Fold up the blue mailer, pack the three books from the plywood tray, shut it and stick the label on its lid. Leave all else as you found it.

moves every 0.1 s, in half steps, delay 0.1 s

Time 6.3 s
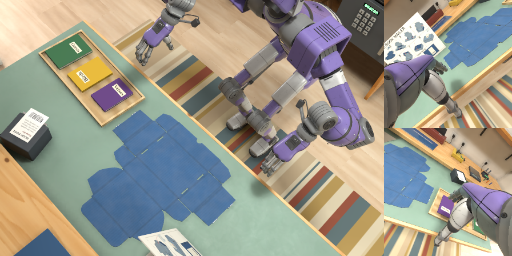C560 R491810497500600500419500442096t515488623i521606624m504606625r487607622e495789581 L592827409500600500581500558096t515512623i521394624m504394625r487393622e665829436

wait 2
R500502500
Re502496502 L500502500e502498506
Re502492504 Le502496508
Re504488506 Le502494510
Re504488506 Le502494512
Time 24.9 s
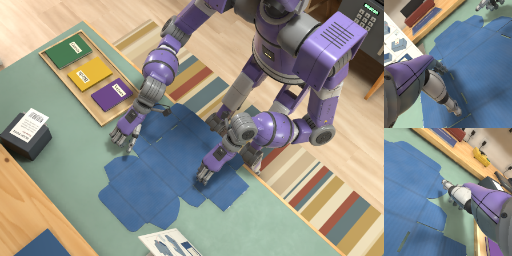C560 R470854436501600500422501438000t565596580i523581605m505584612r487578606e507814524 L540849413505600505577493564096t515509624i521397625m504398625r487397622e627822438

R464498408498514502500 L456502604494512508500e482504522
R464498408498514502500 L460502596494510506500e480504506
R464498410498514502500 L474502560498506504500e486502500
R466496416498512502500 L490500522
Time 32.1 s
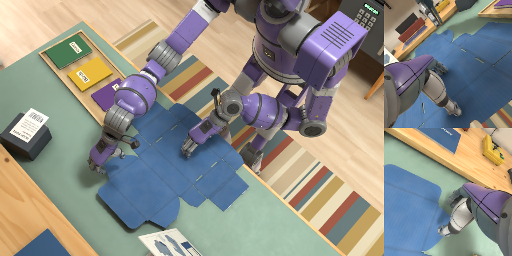C560 R457840407523596516420528446058t515510624i521584625m504583625r488583621e497795481 L529856437497600498582504557096t515510623i521398625m504397626r487397622e624823444

R484520492506496492500t500511500i500494500m500497500 Lt504492503
R494524498t500501500i500498500m500498500 Lt504491503m500498501
R500528500t501510499i500494499m500497500
R502530502t500496500i500502500m499500500 Lm500497500
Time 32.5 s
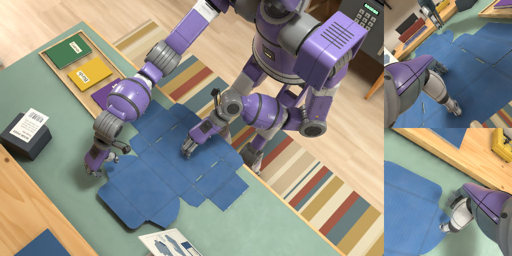C560 R454844406528594520423534446048t515517624i521579625m504580625r488581621e496787475 L529856437497600498582504557096t515509624i521398625m504397626r487397622e624823444

R502530500i500502500
R502530500 Lm500498500
R502530500m500501500
R502528502
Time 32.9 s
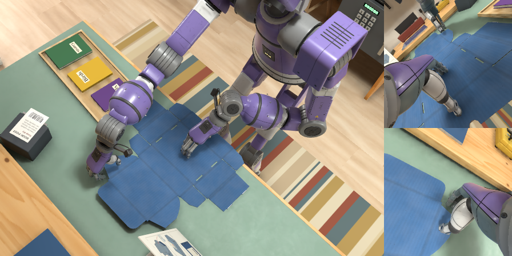C560 R455850406528594520423534446051t515514624i521580625m504580625r488581621e497789475 L529856437497600499582503557096t515509624i521398625m504397625r487397622e624823444

R510522506
R522510510
R524494514500500498500 Lm500499502
R522478516498500496500
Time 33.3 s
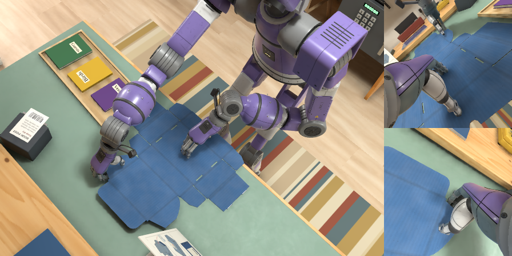C560 R459853408528594520423534446052t515514624i521580625m504580625r488581621e499792477 L529856437497600499582503557096t515509624i521398625m504397625r487397622e624823444

R516462514496500494500 Lt504491502
R512454512498500492500
R510448512496500490500i500498500
R510446514496500490500e482500522
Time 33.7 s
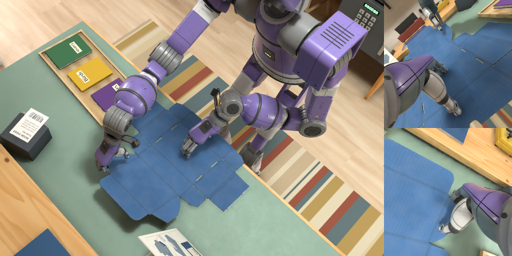C560 R462844411532593517424535445052t515514624i521582625m504580625r488581621e498797483 L529856437497600499582503557096t515509624i521398625m504397625r487397622e624823444

R516442520494502490500i500497500e474498534 Lm501499501
R524432528492504490500e478504542
R534434538490504490500
R540436544486504492500
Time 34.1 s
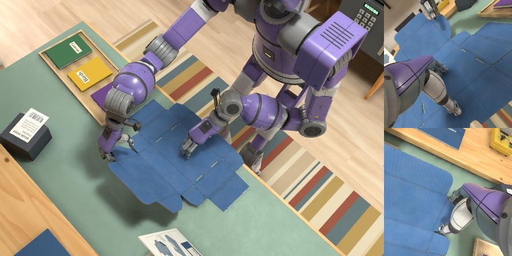C560 R467831416537592511425537444052t515514624i521580625m504581625r488581622e494798490 L529856437497600499582503557096t515509624i521398625m504397625r487397622e624823444

R546438552486506494500
R552444558486506494500 Lt504490503
R558452562486504494500e504522566 Lm500500502
R562462566486504496500e488508584
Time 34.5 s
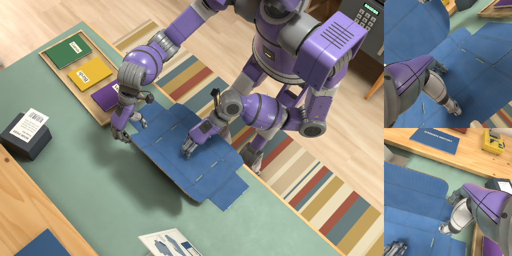C560 R478818427541591498424533444052t515514624i521580625m504581625r488581622e496804501 L529856437497600499582503557096t515509624i521398625m504397625r487397622e624823444

R548476550492502498500e484498570
R524490526i500501500m501498500e490496534
Ri500501500r499499500
Rr499498500
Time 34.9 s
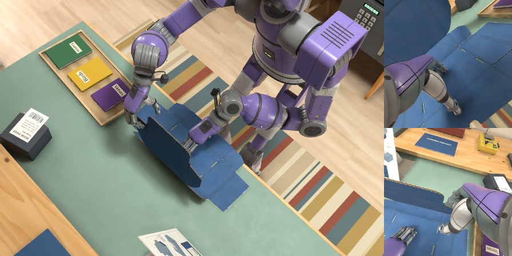C560 R487814435541591493424530443052t515514624i521580625m504581625r488582622e494805515 L529856437497600498582503557096t515508624i521398625m504397625r487397622e624823444

R498502498500500498500
R498502498m500499500 Lt503490502
R482512480502500498500 Lm501500501
R456526454506498500500m499499500
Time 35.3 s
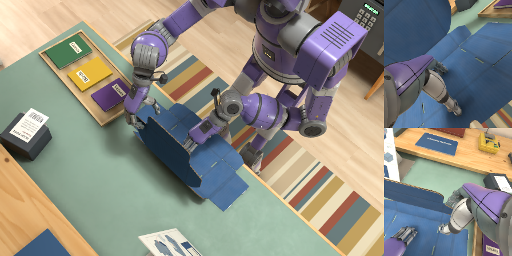C560 R486814435542591493424531443052t515514624i521580625m505580625r487581622e494805514 L529856437497600498582503557096t515509624i521398625m504397625r487397622e624823444

R440536436508498500500r501499500 Lm501501501
R434540432508498500500
R438552436
R446566446502500502500
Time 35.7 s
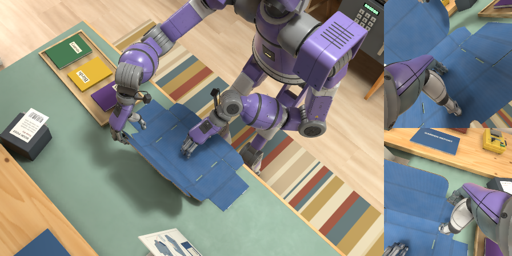C560 R474821422543590499425535443051t515514624i521580625m504580625r488580622e491801504 L529856437497600499582503557096t515509624i521398625m504397625r487397622e624823444

R452576452
R454580454m500501500r500501500
R464562466r500501500 L504510500
R482530484 L504484500t503490502
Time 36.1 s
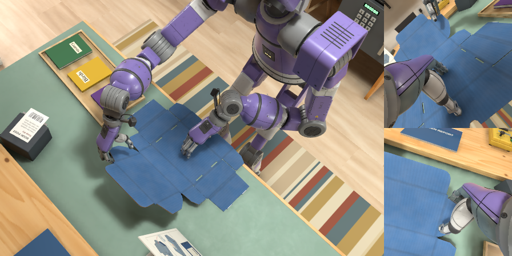C560 R465836413543590500425535443052t515514624i521580625m504580625r488581622e492798495 L529856437498600499582503557096t515508624i521398625m504397625r487397622e624823444

L516472476t502494501m500503501
L538478438500498500500t499502500m499501500e536488454
R500502500 L558494412t498507499m499500499
L562498402500498500500t497507499
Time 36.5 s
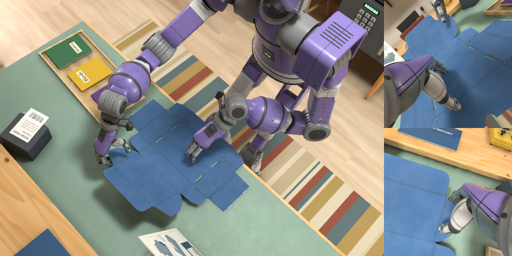C560 R463838412542591499425534443052t515514624i521580625m504581625r488581622e493798494 L534852429499600499582502557089t517503626i521398625m504398626r487397622e626822440

L560498406502498500500
L560500408t499503499
L562500404500498500500
L562500404498496500500t500501500e562450444
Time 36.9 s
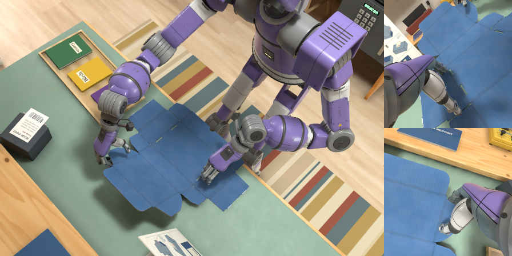C560 R463838412542591499425534444052t515514624i521580625m504581625r488581622e493798494 L547852408499600500581501558095t515508624i521398625m504398625r487397622e640816428

L554508418e552454456
L540520436500498500500
L526528460
L512526482
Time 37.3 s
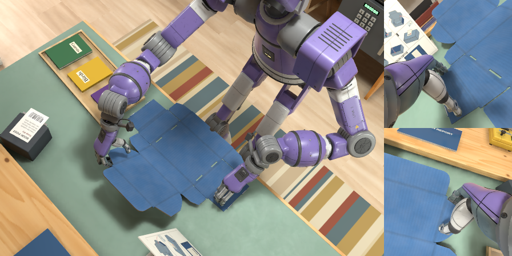C560 R463838412542591499425534444052t515514624i521580625m504581625r488581622e493798494 L557855392499600499580501560096t515509624i521398625m504398625r487397622e651807418

L502522496
L502526500
L502528502
Lt500497501m499497501
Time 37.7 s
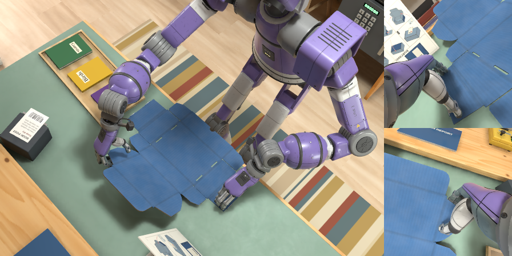C560 R463838412542591499425534444052t515514624i521580625m504581625r488581622e493798494 L557857391497600498580504560096t515512623i521398625m504400624r487397622e652806419

Lt500496501m499496501
Lt500495502m499495502
hold
R510484510 Lt501497501m500496501
R526460528498500500500 Lt501493502i500504501m500499501
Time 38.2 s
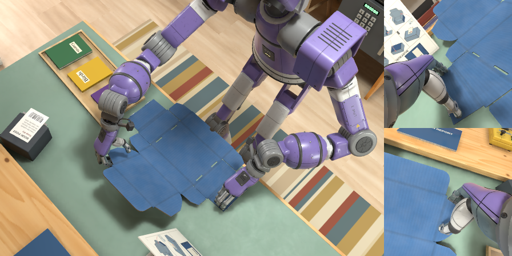C560 R463838412542591499425534444052t515514624i521580625m504581625r488581622e493798494 L557856391497600498580504560096t514511623i521398625m504400625r487397622e652806419

R540444544496500500500 Lt501491503i500505501m500500501
R548444550496502498500 Lt500492502i500503501m500499501
R552444550 Lt500494502
R552444550498500498500 Li500499500
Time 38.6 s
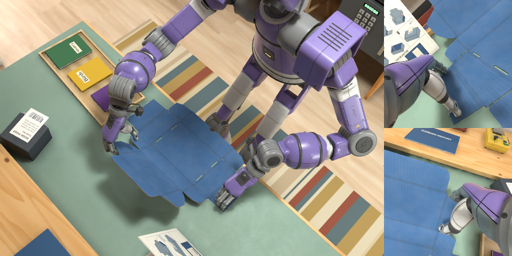C560 R471828420541591496424532443052t515514624i521581625m504581625r488581622e493802503 L557857391497600498580503560095t515511623i521401626m504400624r487397622e652806419

R552444550496500498500 Lt501496501m500498501
R550446550496500498500r500499500e498504538 Lt501496501i500498499
R542466546490502492500m501499500 Lt501496501
R530496540482502482500 Lt501492502i500501500m499499501
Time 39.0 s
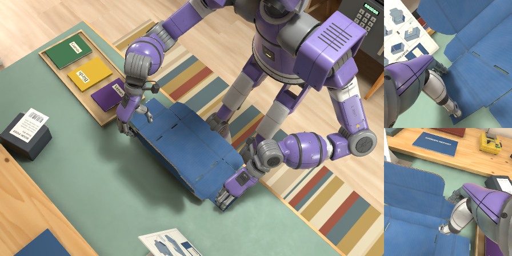C560 R482816431541591492424530443052t515514624i521581625m504581625r488582622e493804512 L557857391497600498580503560096t514512623i521401626m505400624r487397622e652806419

R522518536474504476500m500498500 Lt500493502i500499499
R520526534470504474500m500498500r500498500 Lt501494502i500498499
R522532530470502476500 L506526504i500497499m500498501
R524538526468498484500m500498500 Lt501495502
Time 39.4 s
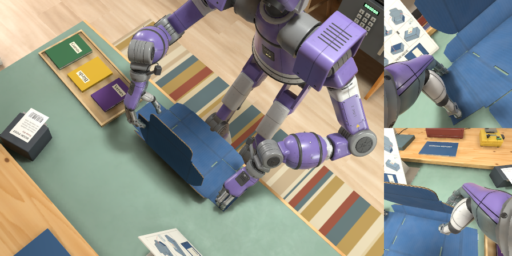C560 R488817439553581476426530439052t515514624i521580625m504581625r488582622e501810526 L557857391497600498580503560095t514512623i520403627m504401624r487397622e652806419

R524544524466496490500 Li500496499
R524546524466494496500r499498500 Lt501496501
R518538520470488504500 Lt501492503i500499500m500499502
R510524516480480514500 Lt501491503i500502501
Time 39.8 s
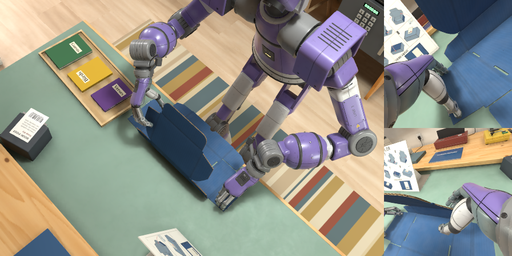C560 R493824444560569459431519431051t515514624i521580625m504580625r488581622e516815541 L557857391497600498580503560096t514512623i521400626m504400624r487397622e652806419

R506518514484476522500r500498500 Lt501488503i500504501m500501502
R506514512486474524500m500500499
R508514512488472524500 Lt501492502i501500500m499500501
R508514512488472524500 Lt501494502i500498499
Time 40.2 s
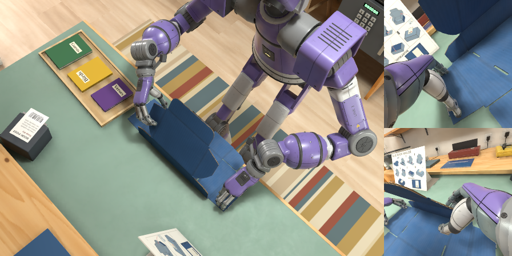C560 R495828447557571459442500419052t515514624i521580625m504580625r487580622e520814547 L557857391497600498580504560093t515510623i520403627m505400624r487397622e652806419

R506514514488472524500 Lt500496502m499499501
R504512512490472522500 Li500497499
R504510510494472522500m499500501r500501500 Lt501496501
R502510508498470522500 Li501496499m500498501
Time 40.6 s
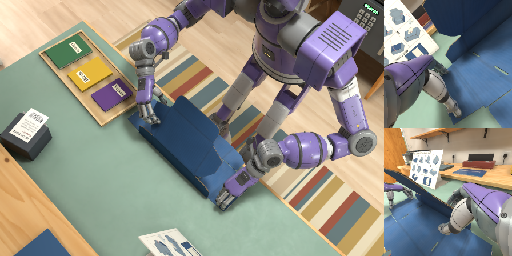C560 R496831450552578464461484409052t515514624i521581625m504580625r487579622e519812551 L557857391497600498580503560094t514511623i520403627m504400624r487397622e652806419

R502508506502468522500
R502508504502468524500i500498500 Lt501491503i500499500m500500501
R502508506502470522500e476492490 Lt501492502
R502508506502470522500m501500500 Lt501494502i500499500m499499501
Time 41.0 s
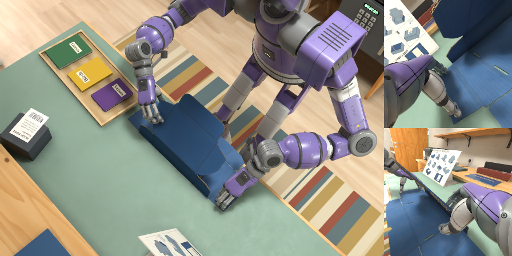C560 R497833453545586474485478403052t515514624i521582625m503580625r487580622e513809551 L557857391497600498580503560096t514512623i521401626m505400624r487397622e652806419

R500506504502476518500i500497500 Li500498499
Lt501496501
R500502498
Lt501492502i500499500m500500501
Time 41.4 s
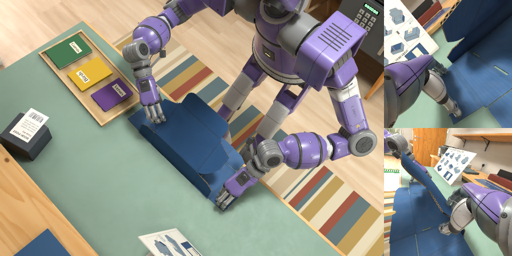C560 R497834454537591481504479402052t515514624i521581625m504580626r487580622e510808550 L557857391497600498580503560095t514511623i520402627m504400624r487397622e652806419

Ri500497500 Lt501488503i500501500m500501501
R500502498500492506500 Lt501491503i500499500m500500502
R502504500502480516500 Lt501493502m499499501
R502506500504472522500 Lt501494502i500499500
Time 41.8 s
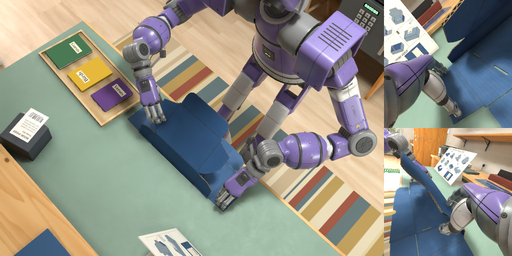C560 R497834454537591482506479402052t515514624i521580625m504580626r487580622e509808550 L557857391498600498580503560095t514511623i520401626m505400624r487397622e652806419

R504508498504470524500 Lt501496501i501499499
R504508498504470526500i499498500 Li501498499
R504506498504472526500 Lt501494502i500499500
R504506498504472526500 Lt501490503i500501500m500500502
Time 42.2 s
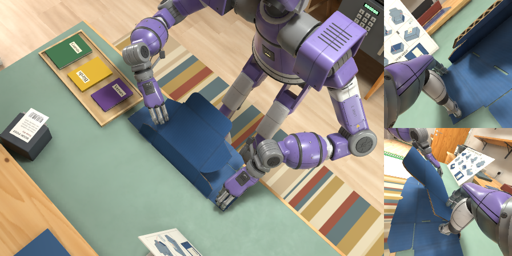C560 R497835455523597491530484406051t515514624i521579625m504580626r487580622e504806547 L557857391498600498580503560095t514511623i521402627m504400624r487397622e652806419

R504506498504470526500i500499500 Lt501492503i500499500
R506512498506470524500 Lt501494502
R510520496510470522500i501500500 Li500499500m499499501
R514530492512474518500 Lt501496501i500499500
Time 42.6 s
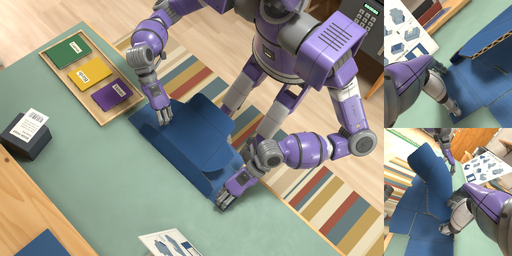C560 R498837455505600497551495414051t515514624i520579625m504580626r487580622e500804544 L557856391497600498580503560095t514511623i521401626m505400624r487397622e652806419

R518538486514480514500i501501500 Li500498499
R514538486512486508500i500502500 Lt501497501
R506532490506494504500 Lt501494502i500499500
R502524492i500507501 Lt501495501
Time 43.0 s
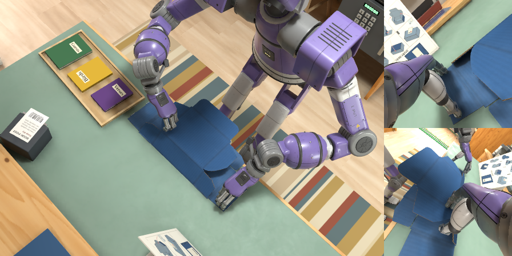C560 R500843454495600506564508423049t515514624i521574625m504580625r487580622e498805538 L557857391497600498580503560095t514511623i520402626m504400624r487397622e652806419

Ri500508501m499502501 Lt501496501i501498499
R490496494500502498500i500506501 Lt501492502i500501500m500500501
R478472492498502496500m499505502 Lt501489503i500503501m500501501
R466456486494506494500m499504501 Lt501491503i500502501
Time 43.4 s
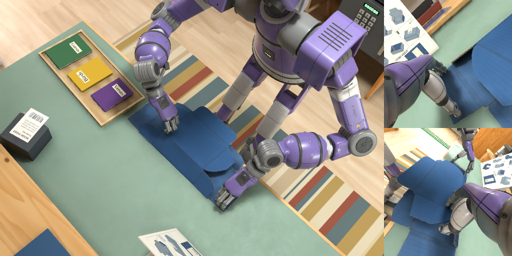C560 R500844453495600506564507424051t515514624i521581626m504578625r487580622e498806537 L557857391498600498580503560096t514511623i521400626m504400624r487397622e652806419

R458450480490512492500m500501500 Lt501493502i500501500m500500501
R452456474490516492500m500499499 Lt501494502i500499500m499499502
R446468468490514492500i500498499 Lt501495502
R442478462492514494500m500499500e490500468 Lt501496501
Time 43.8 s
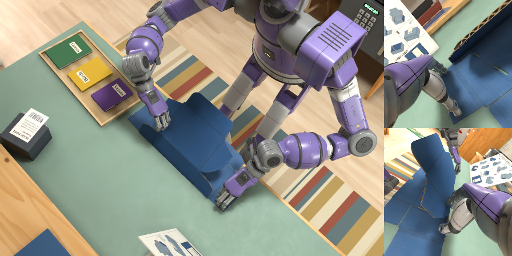C560 R493835449500600500559500419054t515514624i521584626m504581625r487580622e495803535 L557857391497600498580503560094t514511623i521402627m505400624r487397622e652806419

R440490460494516496500i500497499 Li500498499
R440498464494520496500 Lt501497501m500498501
R440504472496522496500
R444508488498526496500
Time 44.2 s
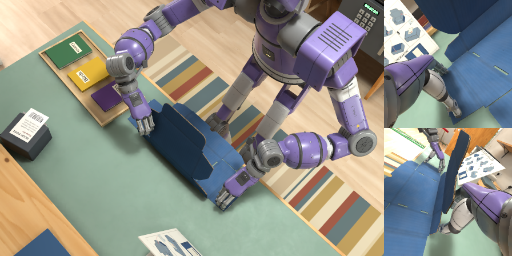C560 R480832442504600494549493413052t515513624i521581625m504580625r487580622e493803528 L557857391497600498580504560094t514511623i520402627m504400625r487397622e652806419

R444510508500530494500 Li501496499
R446512524502534494500
R448512528504536494500
R460510520502526494500 Lt501497501
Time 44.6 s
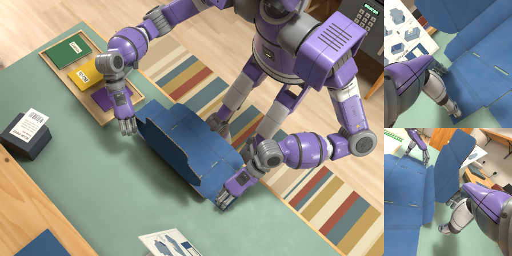C560 R469834443507599492529491405052t515513624i521581625m504580625r487580622e492802529 L557857391497600498580503560096t514512623i521401626m505400624r487397622e652806419

R482504508500512498500
hold
hold
hold
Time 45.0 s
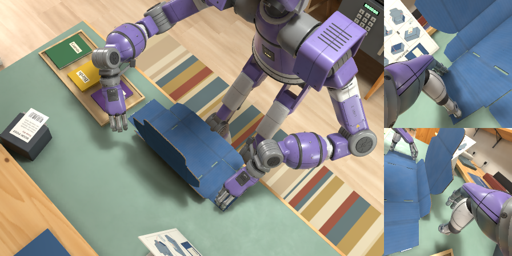C560 R464835446508599492517491402052t515513624i521581625m504580625r487580622e493802532 L557857391497600498580503560096t514512623i521399626m505400624r487397622e652806419

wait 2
R502502496
hold
R500502498
hold
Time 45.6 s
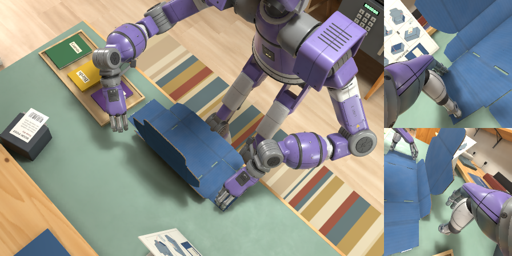C560 R464835445508599492517491402052t515513624i521581625m504580625r487580622e493802532 L557857391497600498580503560096t514512623i521399626m505400624r487397622e652806419

hold
R502520492490498498500t500503500i500497500m500496500r500497500
R504540486478498498500t500509500i500491500m500491500r500491500
R506548484472498500500t500512500i500488500m500488500r500488500
R504546486470498500500t500511500i500489500m500488500r500488500
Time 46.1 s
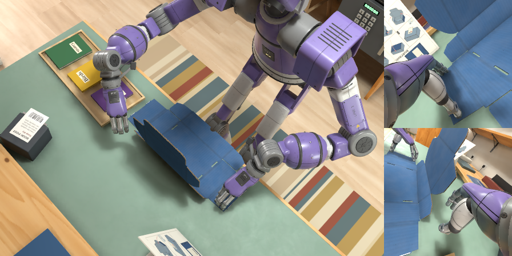C560 R465839444509598485518483403046t515516624i521578625m504577625r487577622e496805532 L557857391497600498580503560096t514512623i521399626m505400624r487397622e652806419

R506548486470498500500t500510500i500489500m500488500r500488500
R506548486472500500500t500509500i500491500m500494500r500495500
R510542492476502500500t500503500i500496500m500495500r500495500
R516532500480504498500t500503500i500497500
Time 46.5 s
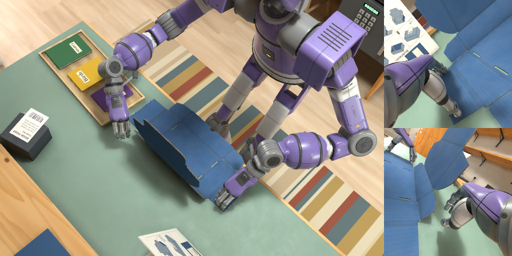C560 R466848440509593464519463409018t515530624i521563625m504562626r487563622e503811532 L557857391497600498580503560096t514512623i521399626m505400624r487397622e652806419

R520522508484508498500t500503499m500497499
R526516516486510498500t501512496i500493498m500496498
R532504526486510498500t500502500i500499500m500499500
R538494536482510498500t500507498i500496499m500498500
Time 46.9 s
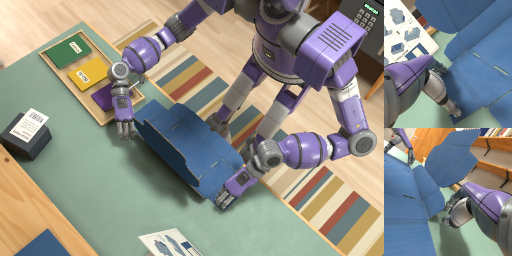C560 R470853442508587452514451414009t515535623i521559625m504559625r487561622e512815535 L557857391497600498580503560096t514512623i521399626m505400624r487397622e652806419

R542486534484502498500t501511496i500494498m501497499
R548482528490496498500t500496501i500502501m500502500
R554484514496492498500i500505502
R560488502500490498500i500507502
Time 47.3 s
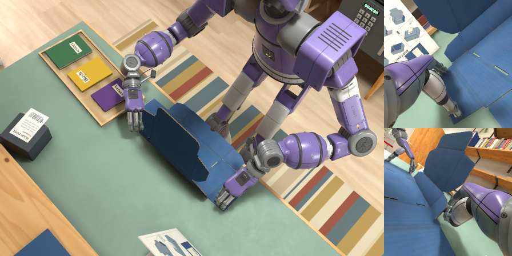C560 R479850448507581442511442419000t516543621i521555624m504557624r487561622e523817544 L557857391497600498580503560096t514512623i521399626m505400624r487397622e652806419

R560492488504494500500
R556496476508502500500i500503501
R550502466510516500500
R546506460510528500500
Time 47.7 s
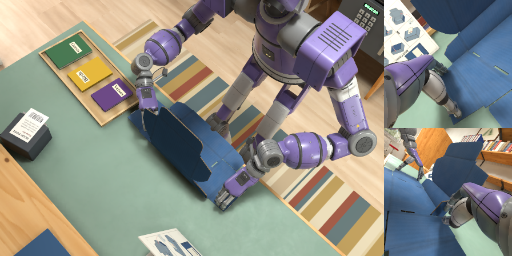C560 R491848447509583445514444418012t515533624i521561626m504560625r487561622e528817547 L557857391497600498580503560096t514512623i521399626m505400624r487397622e652806419

R534506460506534502500e570516482
R524506462504536502500i501500499
R516508464504538500500e578516464
R512510466504538500500e576512458
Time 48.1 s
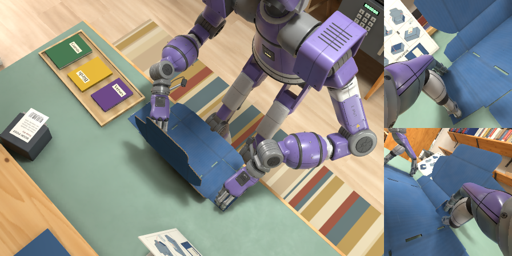C560 R498849439496586448494448415013t515533624i521562626m504560625r487561622e542820544 L557857391497600498580503560096t514512623i521399626m505400624r487397622e652806419

R508512466504538500500i500499500e578510448
R504512466504536500500e574506440
R500510476504522500500e542502460
R498504490e510500488
